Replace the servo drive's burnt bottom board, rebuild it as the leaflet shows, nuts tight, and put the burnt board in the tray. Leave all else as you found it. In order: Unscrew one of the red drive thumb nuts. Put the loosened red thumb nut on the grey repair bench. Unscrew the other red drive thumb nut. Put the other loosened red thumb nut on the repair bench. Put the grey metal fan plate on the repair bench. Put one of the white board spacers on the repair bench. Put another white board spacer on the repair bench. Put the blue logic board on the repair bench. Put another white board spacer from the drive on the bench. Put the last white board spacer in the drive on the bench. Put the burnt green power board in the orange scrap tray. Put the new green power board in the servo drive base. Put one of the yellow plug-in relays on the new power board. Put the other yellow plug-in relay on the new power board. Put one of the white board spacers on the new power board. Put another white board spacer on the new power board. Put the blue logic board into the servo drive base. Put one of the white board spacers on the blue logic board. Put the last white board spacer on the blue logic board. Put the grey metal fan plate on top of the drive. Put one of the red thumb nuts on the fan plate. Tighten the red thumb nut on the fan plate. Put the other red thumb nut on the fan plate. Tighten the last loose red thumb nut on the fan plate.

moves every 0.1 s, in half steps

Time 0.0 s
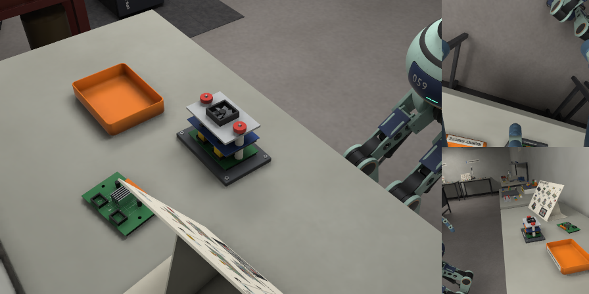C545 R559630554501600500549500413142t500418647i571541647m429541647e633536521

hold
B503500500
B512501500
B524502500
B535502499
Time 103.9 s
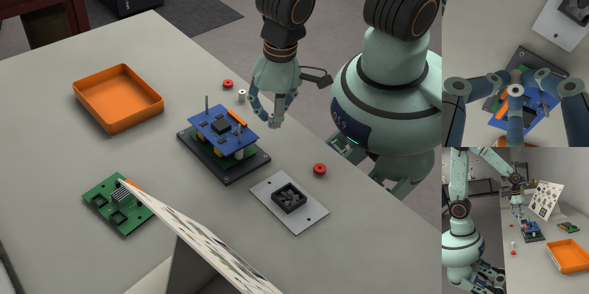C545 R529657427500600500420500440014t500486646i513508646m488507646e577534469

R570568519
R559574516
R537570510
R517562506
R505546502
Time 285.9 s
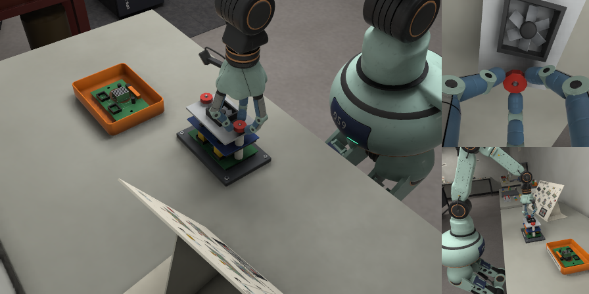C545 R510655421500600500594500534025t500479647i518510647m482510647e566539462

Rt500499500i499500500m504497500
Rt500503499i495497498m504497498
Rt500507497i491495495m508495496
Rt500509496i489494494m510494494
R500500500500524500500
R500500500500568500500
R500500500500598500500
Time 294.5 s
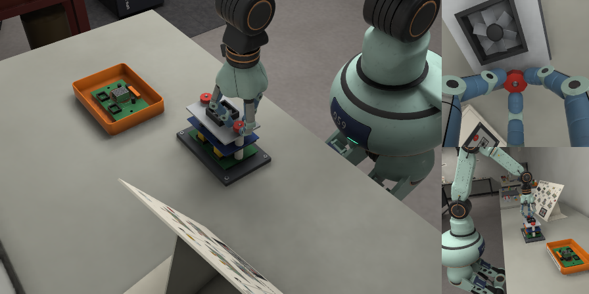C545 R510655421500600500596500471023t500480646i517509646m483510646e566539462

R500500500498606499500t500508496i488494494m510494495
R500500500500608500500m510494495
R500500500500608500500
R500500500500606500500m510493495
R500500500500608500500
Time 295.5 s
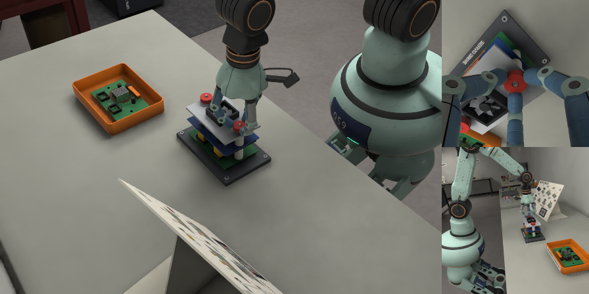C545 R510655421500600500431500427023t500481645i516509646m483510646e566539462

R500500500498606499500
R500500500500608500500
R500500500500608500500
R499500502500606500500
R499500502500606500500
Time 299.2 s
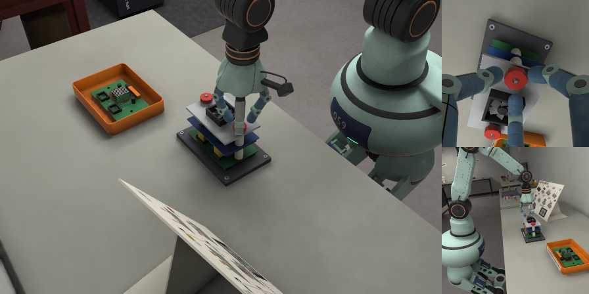C545 R510653421500600500415500447032t500476646i521512646m479512646e566539462

R500500500500390500500
R500500500502390501500
R500500500502390501500
R500500500500390500500
R500500500500392500500
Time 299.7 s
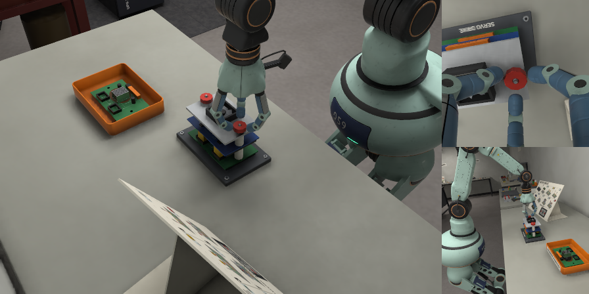C545 R510653421500600500504500400032t500476646i521512646m479512646e566539463

R500500500500392500500
R500500500502390501500
R500500500502390501500
R500500500500392500500
R500500500500390500500
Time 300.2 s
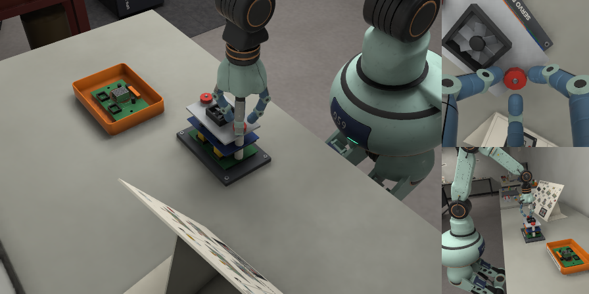C545 R510653421500600500588500452032t500476646i521512646m479512646e566539462

R500500500500390500500
R500500500500396500500
R500506500500422500500
R500510500500450500500
R500508500500478500500
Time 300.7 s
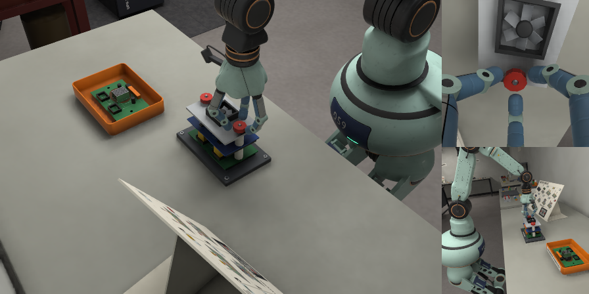C545 R510655421500600500595500531032t500476646i521512646m479512646e566539462

R500504500500494500500
hold
hold
Rt500503500i496498500m503498500
hold
Rt500503500i496498500
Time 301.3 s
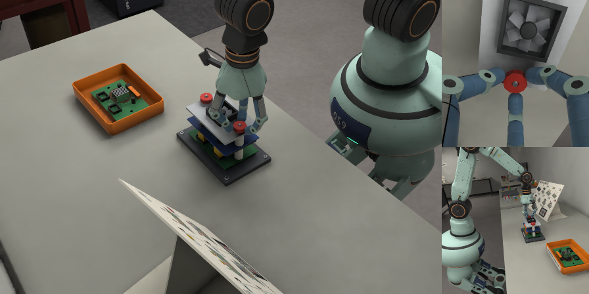C545 R510655421500600500594500533027t500479646i518511646m481511646e566539462

Rt500503500i496497500m503498500
Rt500499500i501500500m503498500
Rt500499500i499499499m501499500
Rt500504499i494496497m505497498
Rt500507498i490494496m508495496
R500500500500508500500t500504499i494497498m505497498
R500500500500546500500t500504498i493496497m506497497
R500500500500584500500t500505498i492496497m507496497
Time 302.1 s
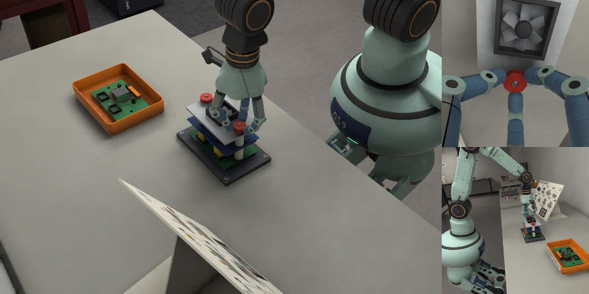C545 R510655421500600500598500519024t500480646i517510646m483510646e566539462

R500500500500602500500t500506498i491495496m508495496
R500500500500606500500t500507497i489495495m509494495
R500500500500606500500t500508496i488494494m510493494
R500500500500608500500m511493494
R500500500500606500500
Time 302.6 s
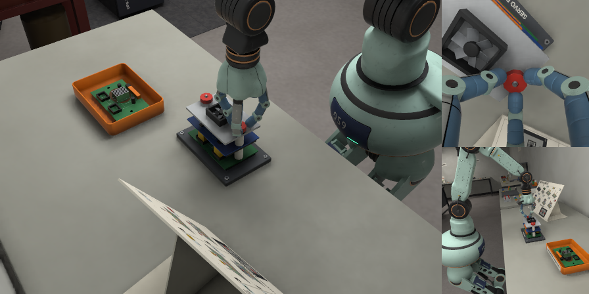C545 R510655421500600500569500428023t500480646i516510646m483510646e566539462

R500500500500606500500
R500500500500606500500
R500498500498608499500
R499498502498608499500
R499500502500608500500
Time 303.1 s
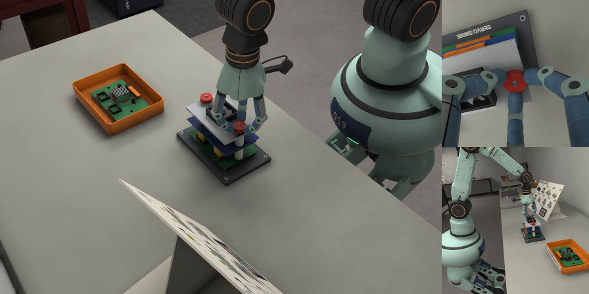C545 R510655421500600500474500403023t500481645i516510646m483510646e566539462

R500500500500606500500
R500500500500606500500
R500500500500606500500
R500500500500606500500
R500498500497608501500
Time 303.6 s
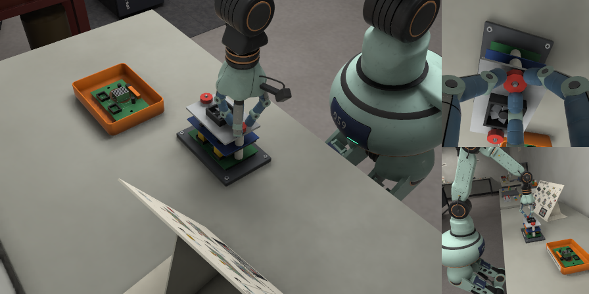C545 R510655421500600501404500470023t500480645i516510646m483510646e565539462

R500498500497606501500
R500500500500606500500
R500500500500606500500
R500500500500608500500
R502500501500606500500
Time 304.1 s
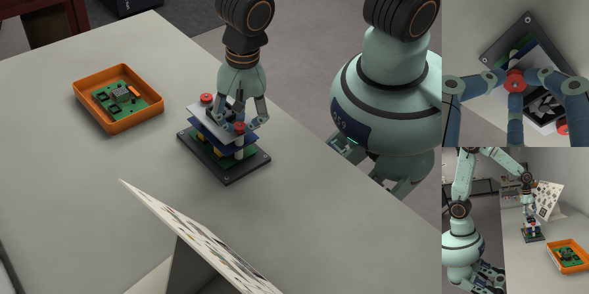C545 R510655421500600500424500565023t500480645i516510646m483510646e566539462

R500500500500606500500
R500498500498608499500
R500498500497606501500
R500500500499606502500t500507497i487494493m510494495
R500500500500606500500
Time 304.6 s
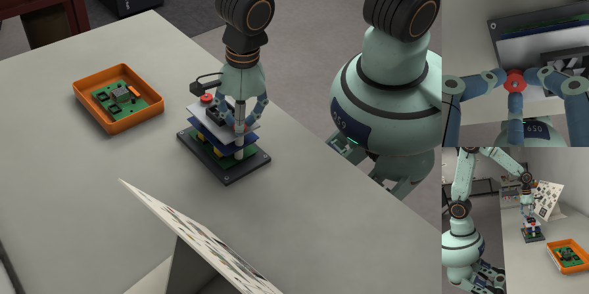C545 R510655421500600500515500599023t500480645i516510646m483510646e566539462

R500500500500600500500
R500500500500562500500
R501498498500522500500
Rt500506498i490495495m509496496
Rt500504498i492496496m507497497
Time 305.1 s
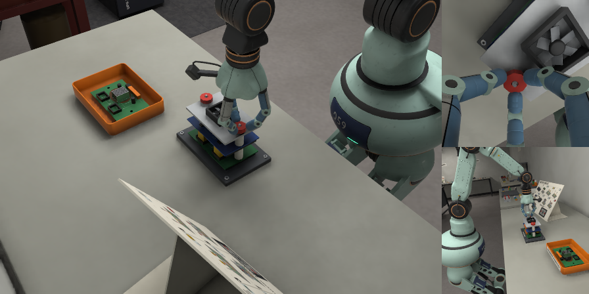C545 R510655421500600500560500580023t500480645i516510646m483510646e566539462

Rt500504499i493496497m506497498
R500498500t500501499i497499499m502499499
R500496500500496500500t500499500i501500500m499500500
R500494500500484500500t500498500i502501500m498501500
R500494500500466500500
R500496500500430500500t500499500i502501500
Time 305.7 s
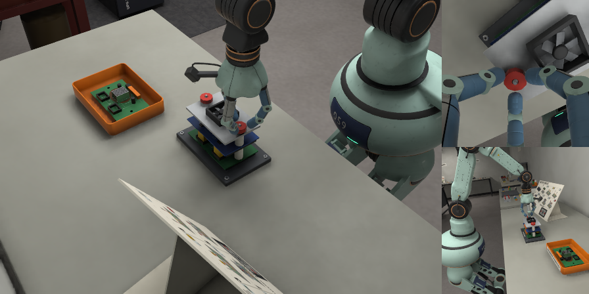C545 R510654421500600500542500591027t500478646i518511646m481511646e566539462

R500496500500400500500t500499500i502501500m498501500
R500496500500386500500t500498500i502501500
R500498500502382501500t500498501i502501500
R500500500502382501500
R500502500501384498500
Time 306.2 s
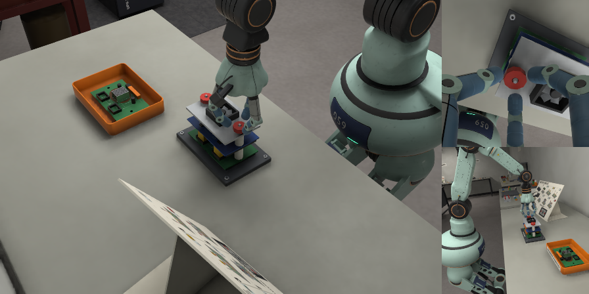C545 R510653421500600500440500580032t500476646i520512646m480511646e567539462

R500500500501384498500m499501500
R500500500500384500500
R500500500500384500500
R500500500500382500500
R500500500500382500500
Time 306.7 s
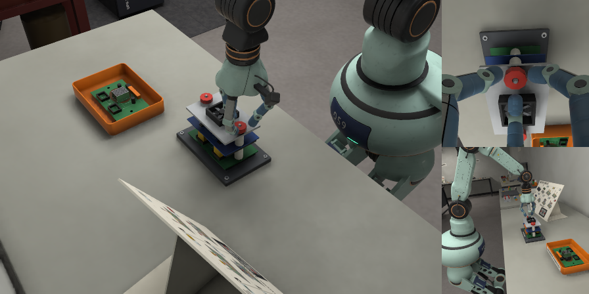C545 R510654421500600500402500481033t500476647i521512646m479512646e566539462

R500500500500382500500
R500500500502384501500
R500500500502384501500
R500500500500384500500
R500500500500384500500
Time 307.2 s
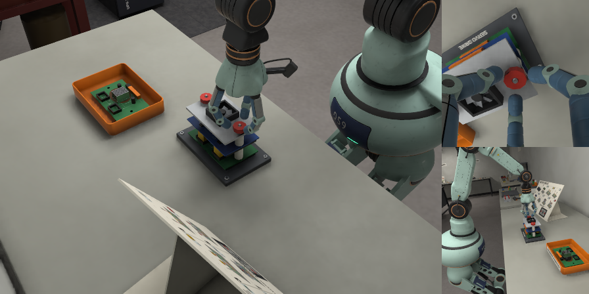C545 R510654421500600500473500404033t500476647i521512646m479512646e567539463

R500500500502384501500
R500500500502382501500
R500500500500384500500
R500502500500390500500
R500506500502416501500
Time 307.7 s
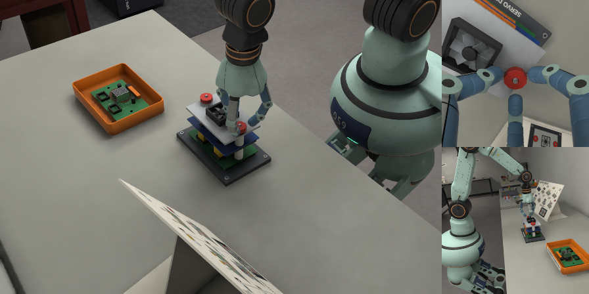C545 R510654421500600500571500430033t500476647i521512646m479512646e566539463

R500510500502450501500
R500508500500476500500
hold
hold
hold
Rt500505500i497498500m504498500
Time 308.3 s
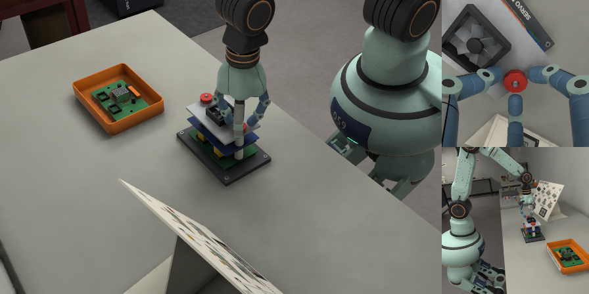C545 R510655421500600500581500442033t500476647i521512646m479512646e566539462

hold
Rt500505500
Rt500501500i497498500m504498500
Ri497498500m504498500
Rt500503499i499499499m501499499
Rt500507497i495497497m505497497
Rt500511496i490494495m510494495
R500500500500522500500t500511495i488493494m511493494
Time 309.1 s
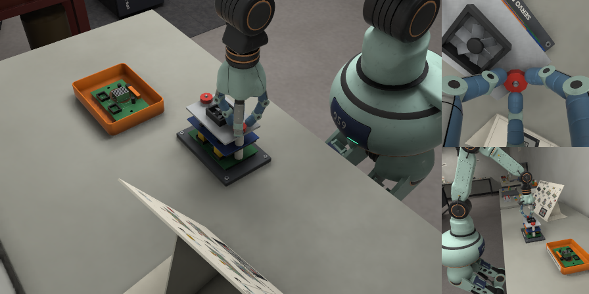C545 R510655421500600500581500442023t500481647i517510646m483510646e566539462

R500500500500564500500
R500500500500590500500i489494495
R500500500500598500500
R500500500498600499500
R500500500498602499500
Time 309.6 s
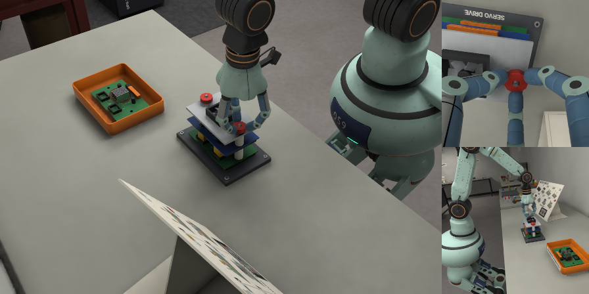C545 R510655421500600500516500401022t500482646i517510646m484510646e566539462

R501500498500600500500
R501500498500600500500
R500500500498600499500
R500500500498600499500
R500500500500598500500
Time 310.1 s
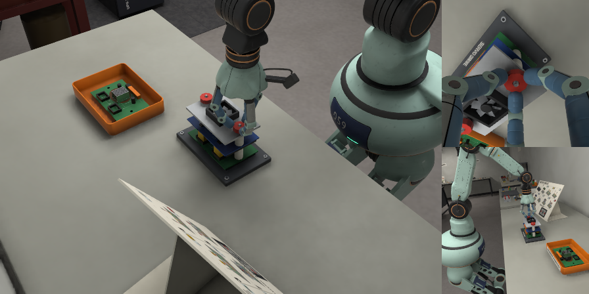C545 R510655421500600500429500429022t500482646i517510646m484510646e566539462

R500500500500600500500
R500500500500600500500
R500500500500600500500
R498500499500598500500
R498500499498600499500
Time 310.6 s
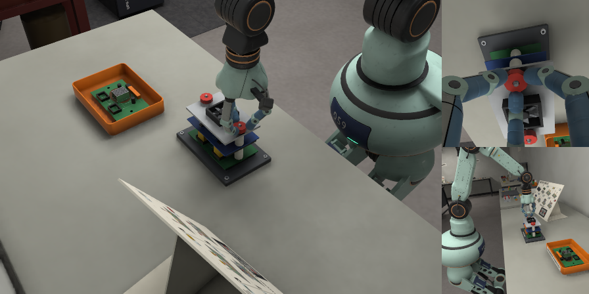C545 R510655421500600501401500516022t500482646i517509646m484510646e566539462

R500500500499578502500
R500500500499536502500
R500500500500510500500m509492495
hold
hold
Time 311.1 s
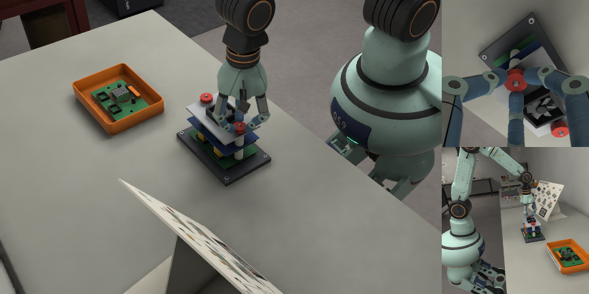C545 R510655421500600500413500549022t500482646i517509646m484510646e566539462

R498502499t500505498i494498498m504496498
Rt500501500i500499500m501500500
R500504500t500498500i502501500m498501500
R500506500t500497500i503502500m497502500
hold
hold
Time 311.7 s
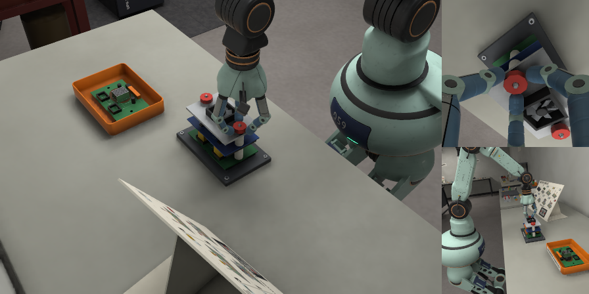C545 R510656421500600500413500549030t500478647i521511646m481512646e565539462

Rt500498500m499500500
hold
Rt500505500i496499501m502497501
Rt500505500
Rt500505500i496498500m503498501
Rt500501500i499499500m501500500
Rt500507497i492495496m508495496
Rt500512494i485491492m514491492
